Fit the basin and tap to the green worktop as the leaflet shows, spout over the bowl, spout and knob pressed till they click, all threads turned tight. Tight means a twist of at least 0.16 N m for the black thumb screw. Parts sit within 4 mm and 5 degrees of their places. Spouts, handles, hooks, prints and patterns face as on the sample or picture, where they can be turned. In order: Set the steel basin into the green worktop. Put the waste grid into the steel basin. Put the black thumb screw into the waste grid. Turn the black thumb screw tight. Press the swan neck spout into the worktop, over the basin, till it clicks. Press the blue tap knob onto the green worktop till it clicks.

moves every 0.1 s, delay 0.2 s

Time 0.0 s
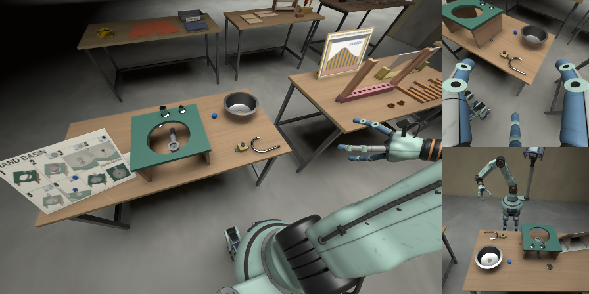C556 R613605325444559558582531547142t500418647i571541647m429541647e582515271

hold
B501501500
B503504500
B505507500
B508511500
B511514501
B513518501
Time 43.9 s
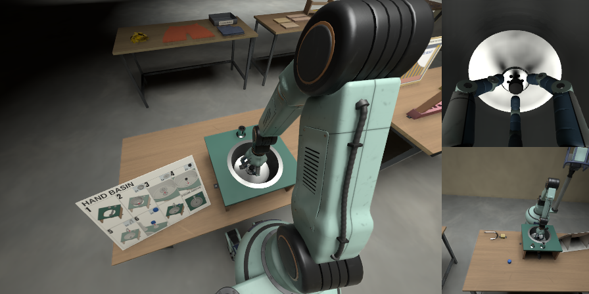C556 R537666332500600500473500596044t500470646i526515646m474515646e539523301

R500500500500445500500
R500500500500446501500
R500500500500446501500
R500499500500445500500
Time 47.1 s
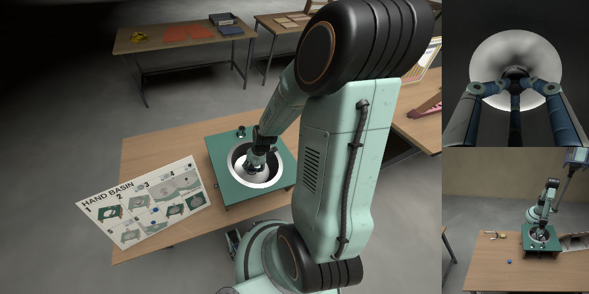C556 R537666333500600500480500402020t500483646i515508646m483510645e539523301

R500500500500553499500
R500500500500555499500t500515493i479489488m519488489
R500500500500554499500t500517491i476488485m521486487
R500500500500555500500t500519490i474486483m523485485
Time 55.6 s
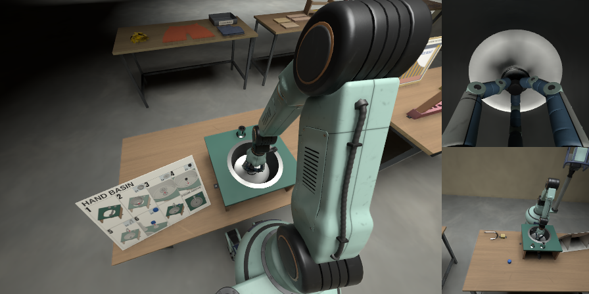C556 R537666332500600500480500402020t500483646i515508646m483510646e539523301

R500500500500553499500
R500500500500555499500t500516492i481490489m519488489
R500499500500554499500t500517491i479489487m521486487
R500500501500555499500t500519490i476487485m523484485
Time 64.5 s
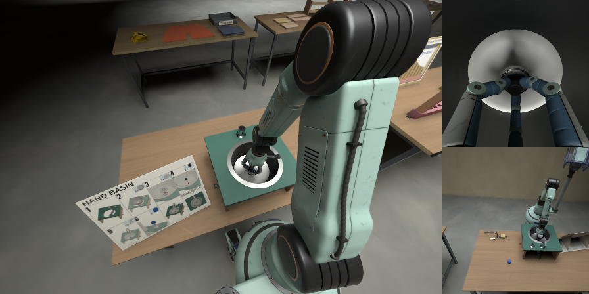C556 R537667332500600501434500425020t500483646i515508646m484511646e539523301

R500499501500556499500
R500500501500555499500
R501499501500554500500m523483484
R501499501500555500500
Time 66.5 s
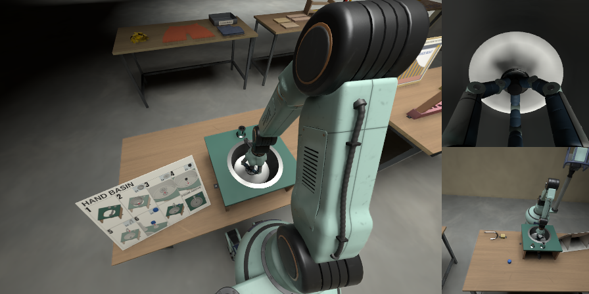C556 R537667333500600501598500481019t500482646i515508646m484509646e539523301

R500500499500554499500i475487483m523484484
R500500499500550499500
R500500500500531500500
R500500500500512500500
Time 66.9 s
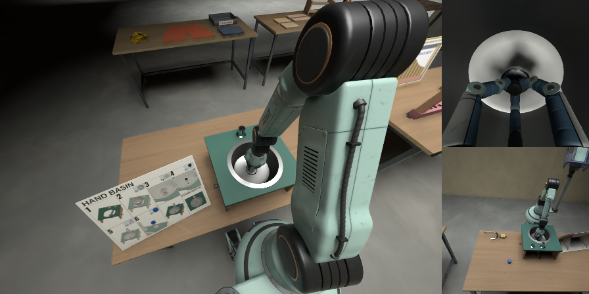C556 R537667333500600500552500415019t500482646i514508646m484509646e539523302

hold
hold
Rt500516492i481490488m518487489
Rt500506498i493496497m506495497
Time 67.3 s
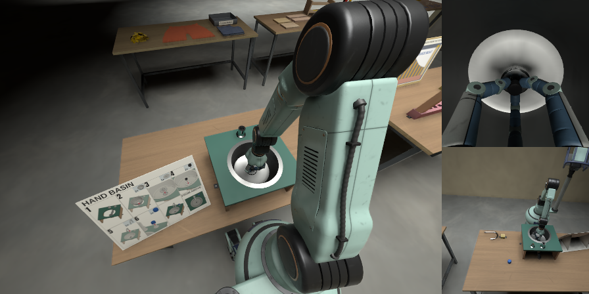C556 R537667333500600500526500403019t500482646i514508646m484509646e539523302

Rt500499500i501500500m499500500
Rt500497500i503501500m498501500
R500500500t500495500i504502500m496502500
Rt500494500i506504500m496503500
Rt500496500
Ri503502500m499501500
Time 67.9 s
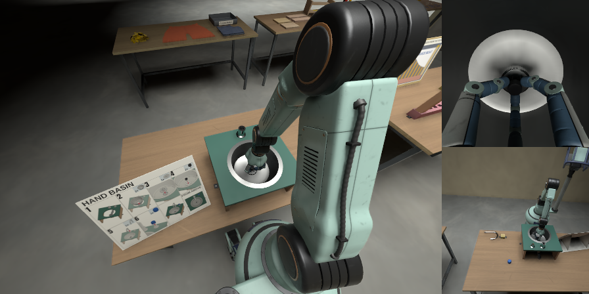C556 R537667332500600500526500403026t500479646i517509646m481510646e539523301

R500500500500496500500
R500500500500477500500
R500500500500456500500
R500500500500446501500
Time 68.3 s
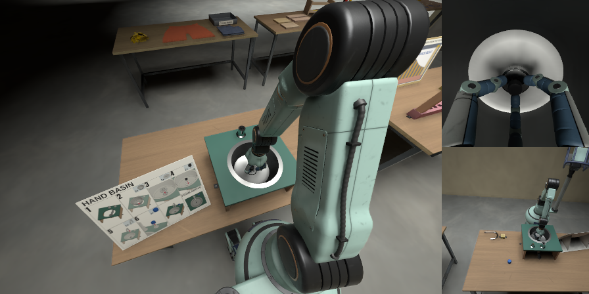C556 R537667333500600500528500404034t500475646i522512646m478513646e539523301

R500500500500445501500
R500500500500444501500
R500500500500445501500
R500500500500445500500
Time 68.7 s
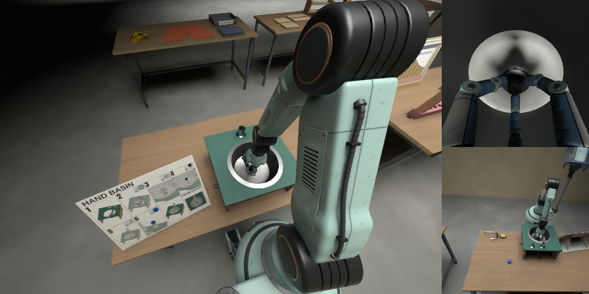C556 R537667333500600500586500448034t500475646i522512646m478513646e539523301

R500500500500446500500
R500500500500444501500
R500500500500444501500
R500500500500446501500
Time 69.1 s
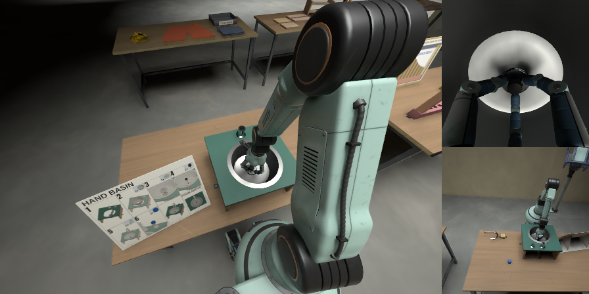C556 R537667332500600500596500528034t500475646i522512646m478513646e539523301

R500500500500446501500
R500500500500446501500
R500500500500445500500
R500500500500444500500
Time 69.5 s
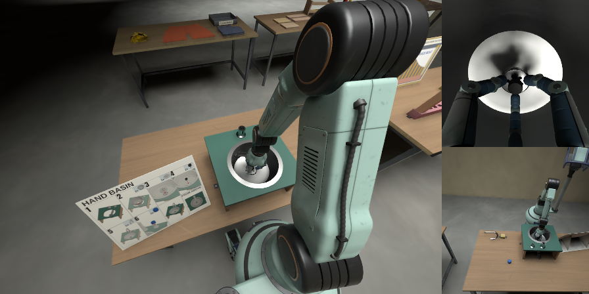C556 R537667332500600500543500590034t500475646i522512646m478513646e539523301

R500500500500446501500
R500500500500445501500
R500500500500444500500
R500500500500445500500
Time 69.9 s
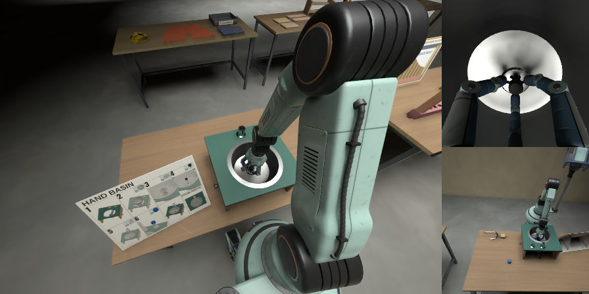C556 R537667332500600500463500593034t500475646i522512646m478513646e539523301

R500500500500446501500
R500500500500445501500
R500500500500445501500
R500500500500444500500
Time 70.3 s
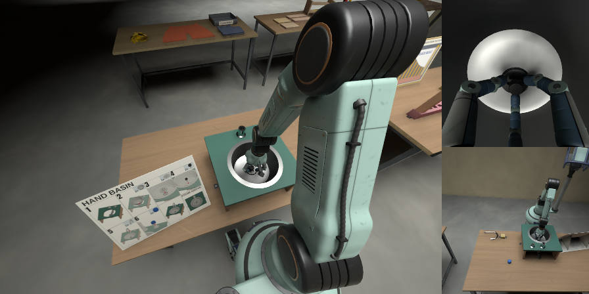C556 R537667332500600500406500534034t500475646i522512646m478513646e539523301

R500500500500445500500
R500500500500446501500
R500500500500445501500
R500500500500444501500
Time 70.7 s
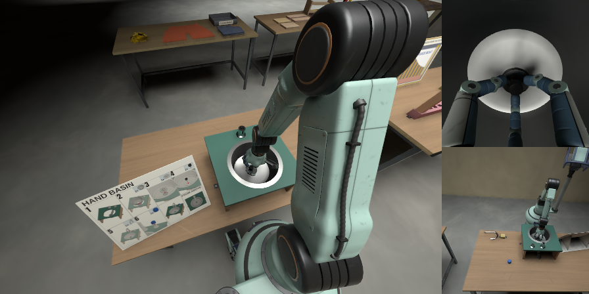C556 R537667332500600500412500453034t500475646i522512646m478513646e539523302

R500500500501449501500
R500500500501469500500
R500500500500489500500
R500500500500498500500
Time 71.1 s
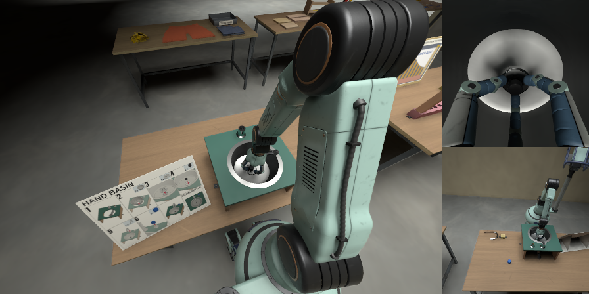C556 R537667332500600500473500404034t500475646i522512646m478513646e539523301

hold
hold
Rt500504500i496498500m504498500
hold
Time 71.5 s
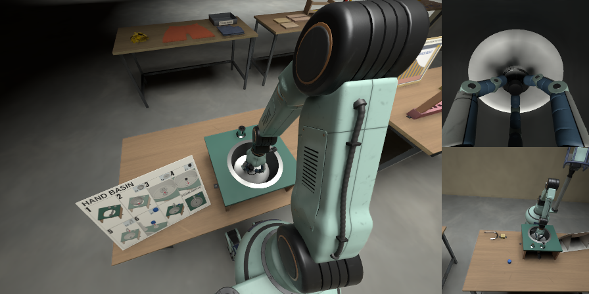C556 R537667333500600500483500401034t500475646i522512646m478513646e539523301

Rt500504500m504498500
Rt500504500i496498500m504498500
Rt500504500i496498500m504497500
Rt500504500m499500500
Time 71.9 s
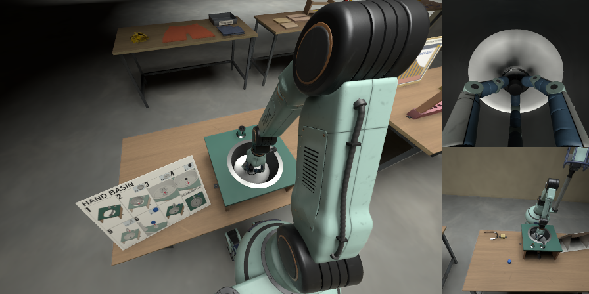C556 R537667333500600500483500401026t500479646i518510646m482511647e539523301

Rt500501500i499500500m501499499
Rt500508496i490494495m512493494
Rt500514493i483490490m520488489
Rt500515492i482489489m521488488
R500500500500504500500t500514493m520489489
R500500500500522500500i483490490
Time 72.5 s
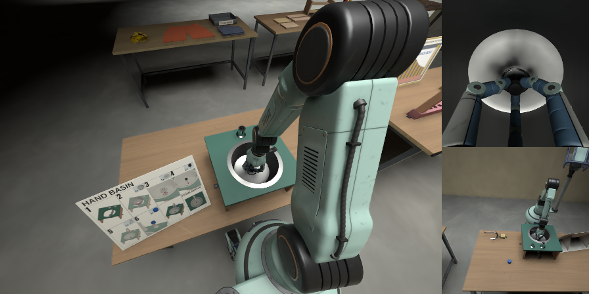C556 R537667333500600500483500401020t500482646i515509646m483509646e539523301

R500500500500542500500
R501500500500551499500m518488489
R501499500499551499500t500515492i479490487m520486487
R500499500500553500500t500517491i477489486m523485485
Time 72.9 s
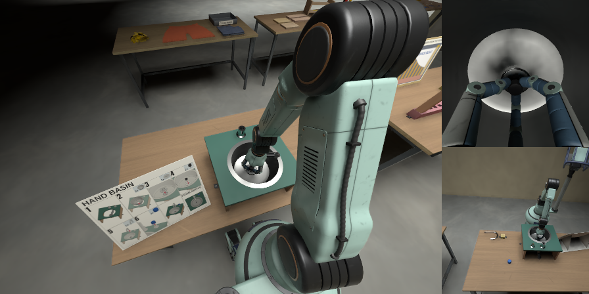C556 R537667333500600501443500418020t500483646i516508646m484510646e539523302

R501500500500554500500t500519489i474488483m525484482
R501499500500553499500m525483483
R500499501499552499500t500519490
R500499501500553499500t500518490
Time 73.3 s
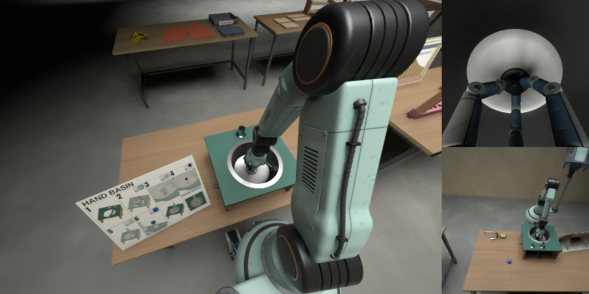C556 R537667332500600500401500483019t500483645i515508646m485510646e539523302

R501499501500553499500
R501499501500552500500
R501499501500552500500
R501499501500552499500
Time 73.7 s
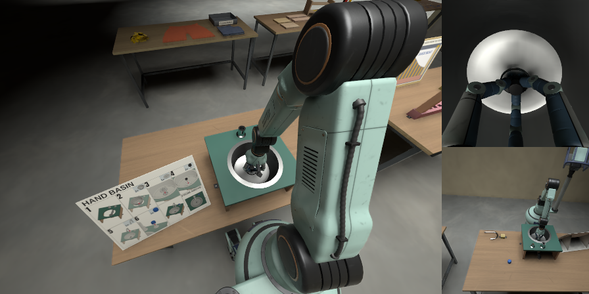C556 R537667332500600500420500559019t500483645i516508646m485510646e539523302

R501499501500552499500i473490483m523482484
R501499500500552499500
R501499500500553499500
R501499500500553500500
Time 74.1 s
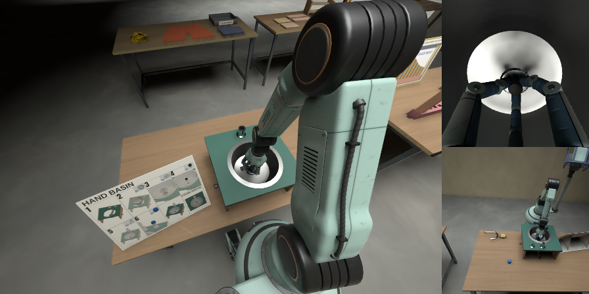C556 R537667332500600500486500599019t500483646i516507646m486510646e539523302

R501499500500550500500
R501499500500531500500t500519490i471492483m521481484
R501499500500511500500
hold
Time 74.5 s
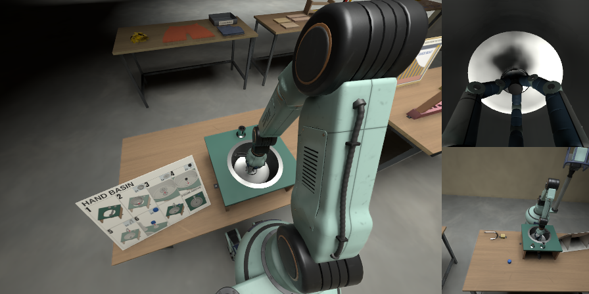C556 R537667332500600500556500583019t500482646i517506646m487511646e539523302

hold
R501499500500509500500i470494482m519480484
R501499500500517500500
R501499500499518499500
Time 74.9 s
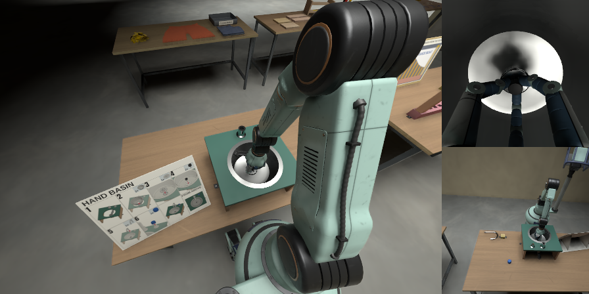C556 R537667332500600501560500580019t500482646i517506646m487511646e539523302

R501499500499515499500t501520489i469495482m519479484
R501499500500512500500
R501499500500508500500
R501499500500506500500t501520489i469496482m518478484
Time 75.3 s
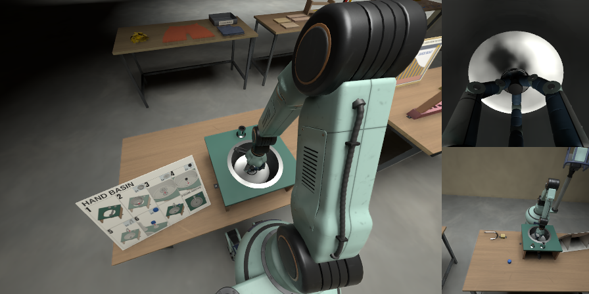C556 R537667332500600500578500563019t500482646i517506646m487511646e539523302

R501499500500505500500
hold
R501499500500502500500t501520489i468497482m518477484
hold
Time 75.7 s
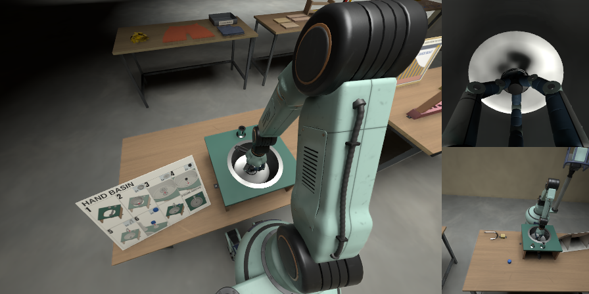C556 R537667332500600500583500556019t500482646i517506646m487510646e539523302

hold
R501499500500509500500
R501499500500517500500t501520489i468498482m517476484
R501499500500518500500
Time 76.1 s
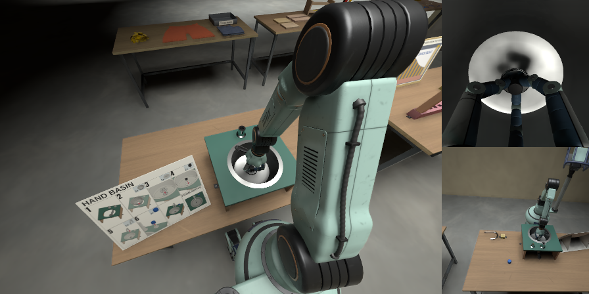C556 R537667332500600500584500554019t500482646i517506646m486510646e539523302

R501499500500515500500
R501499500500512500500t501520490i467499482m517475484
R501499500500509499500t501520490
R501499500500507499500t501520489
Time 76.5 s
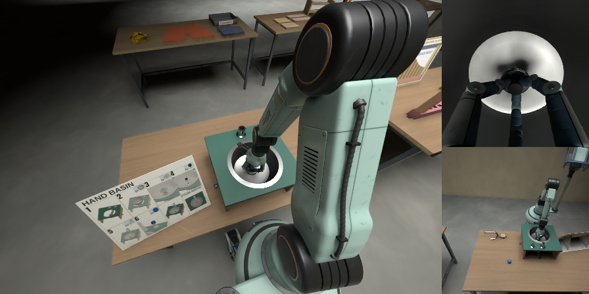C556 R537667332499600500594500533019t500482646i517506646m486510646e539523302

R501499500500506500500t501520489i467500481m516474483
Rt501520489
Rt502520489i466500481
R501499500t502520489
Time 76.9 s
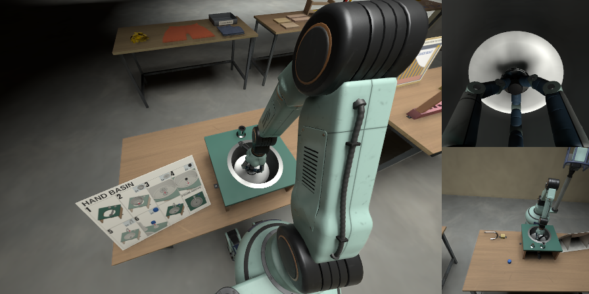C556 R537667332500600501597500525019t500482646i516506646m486510646e539523302

Rt502520489
R501499500500502500500t502520489i467500481
R501499500500505500500t502520489m516474483
R501499500500508500500t502520489
R501499500500509500500t502520489m516473483
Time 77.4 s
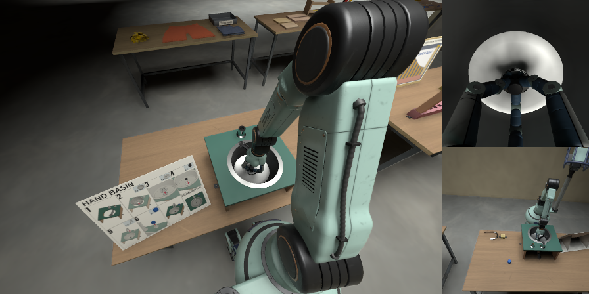C556 R537667332500600501597500524019t500482646i516506646m486510646e539523302

R501499500500509500500t502520489
R501499500500508500500t502520489
R501499500500506500500t502520489m515473483
Rt502520489
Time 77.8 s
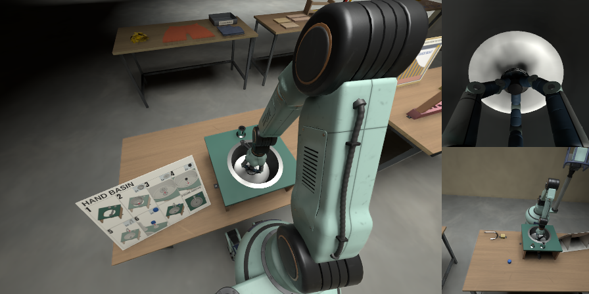C556 R537667332500600501599500513019t500482646i516506646m486510646e539523302

Rt502520489
Rt502520489
Rt502520489
R501499500500502500500t502521489
R501499500499507500500t502521489
R501499500499511500500t502521489i467500482
R501499500500512500500t502521489
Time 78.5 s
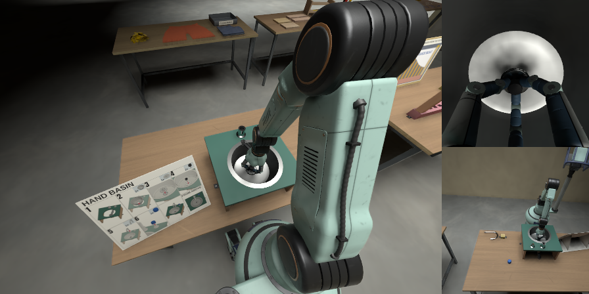C556 R537667332500600501600500509019t500482646i516507646m486510646e539523302

R501499500500511499500t502521489
R501499500500509499500t502521489
R501499500500507500500t502521489
Rt502521489
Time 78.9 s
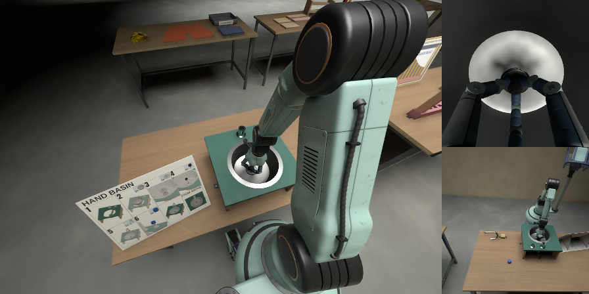C556 R537667332500600500600500495019t500482646i516507646m486510646e539523302

Rt502521489
Rt502521489
Rt502521488
Rt502516492i474497486m515480488
Rt501506498i491499497m505494497
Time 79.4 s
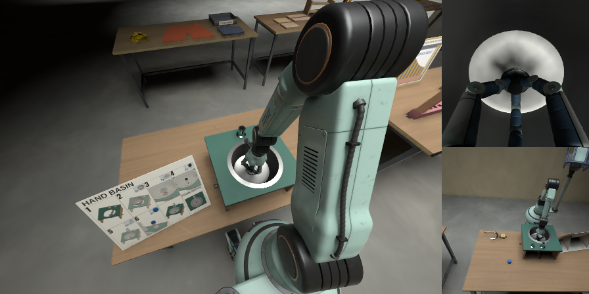C556 R537667332500600500600500490019t500482646i516507646m486509646e539523302

Rt500499500i501501500m500503500
Rt500497500i502502500m498504500
Rt500495500i503504500m496504500
Rt500492500i506506500m492505500
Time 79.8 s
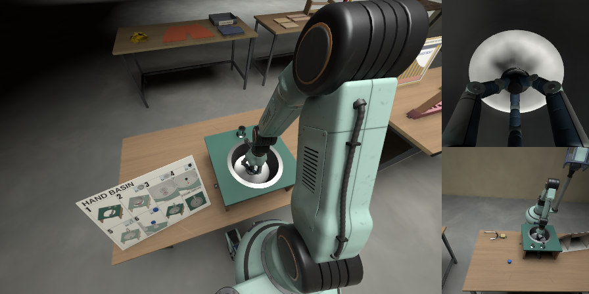C556 R537667332500600500599500490022t500480647i518506646m484509646e539523302

Rt500492499
Rt500496499i504504500m495502500
R500498500t500499500
R500489500t500501500
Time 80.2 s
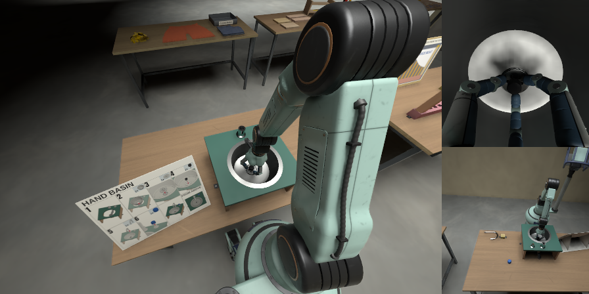C556 R537667332500600500599500489037t500472647i523512646m478514646e539523301

R501477500500498500500
R506465500501495500500t500501500
R513457500502492500500
R525457500502489500500
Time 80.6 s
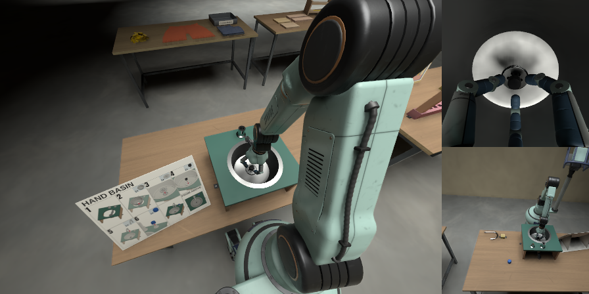C556 R537661332500600500600500490040t500472646i524514646m476514646e540520297

R536462500503486499500
R543473501505484498500
R546482501506483498500
R546490501505483496500
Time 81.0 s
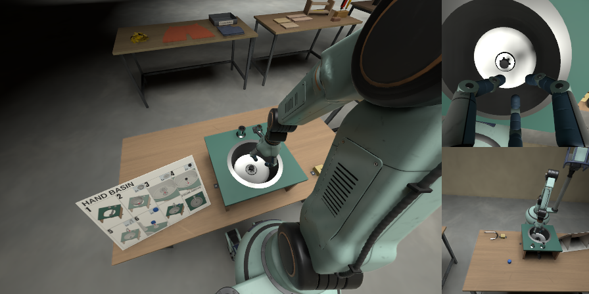C556 R547643332500600504600500506040t500472646i525514646m476514646e545511279

R545494500505482495500
R543498500504482494500
R541501500504483493500
R541503501503482493500
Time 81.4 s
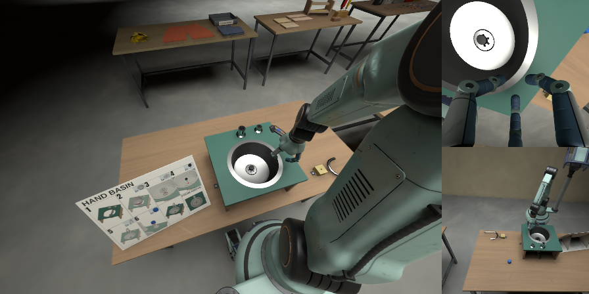C556 R568637333502599513595494532040t500472646i525514646m476514646e548508273

R539505501501482493500
R539506500501482493500
R538506500501482492500
R538507500500482492500
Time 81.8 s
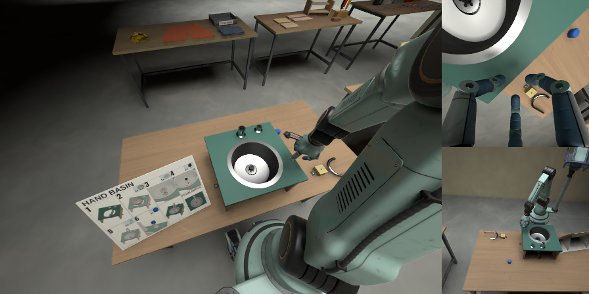C556 R586638333507598518582484555040t500472646i525514646m476514646e553509275

R536508501500483492500
R536509501500483492500
R537510500499482492500
R537510500498482491500
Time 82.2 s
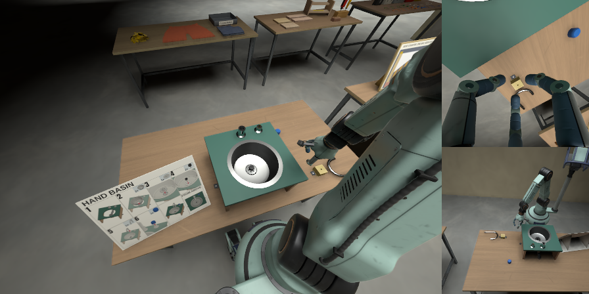C556 R602641333513597522562475575040t500472646i525514646m476514646e560512280

R536511500498483491500
R536511501498483492500
R536512500497483492500
R538514500496483492500
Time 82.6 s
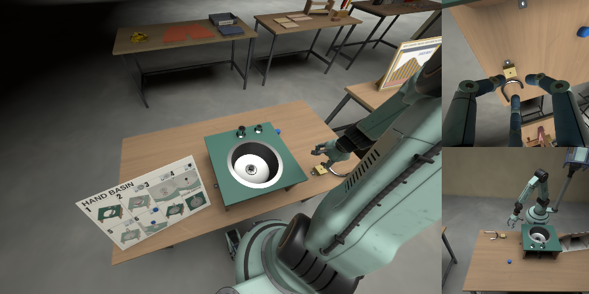C556 R619645333519595523536471589040t500472646i525514646m476514646e569516285

R540515501495483493500
R541515501494483495500
R542517501493483497500
R543519501492484500500
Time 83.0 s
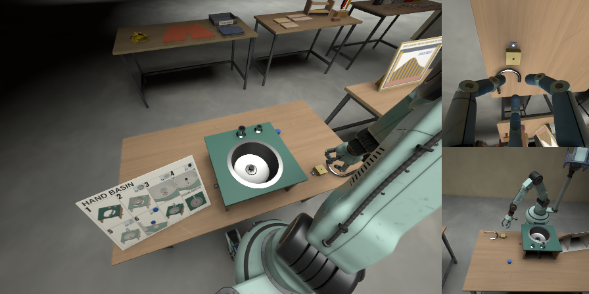C556 R636651334523595523509474596040t500472646i525514646m476514646e580522290

R545520501490485502500
R546522502490486505500
R545524502490487507500
R542527502490489509500
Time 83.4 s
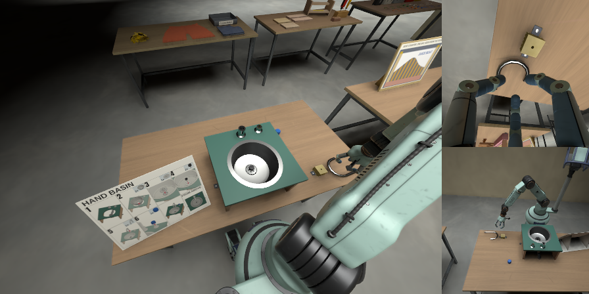C556 R655659334518597516485487598040t500472646i525514646m476514646e595533294

R537529502491492510500
R523528501494495507500
R508522501498498503500
R501511501
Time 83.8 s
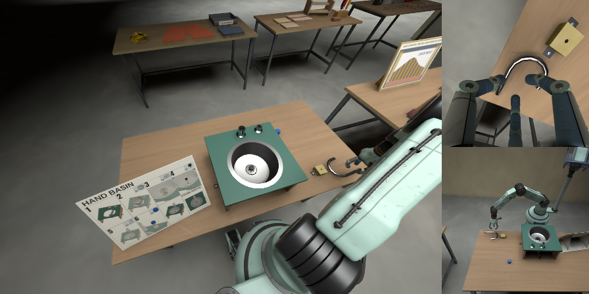C556 R673671334503600502469499595040t500472646i525514646m476514646e612555299

hold
R500500500
hold
R500502500
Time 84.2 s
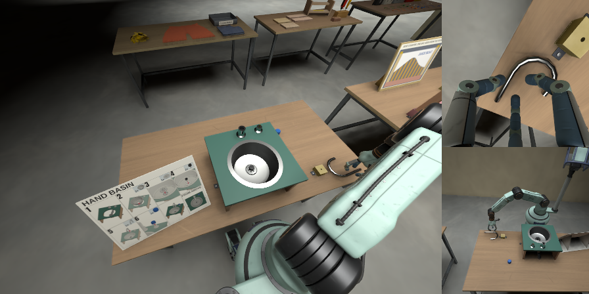C556 R675677334500600500467500595040t500472646i525514646m476514646e616562300

R501509500500498500500
R502518499500496500500
R502523499500496500500
R501524499
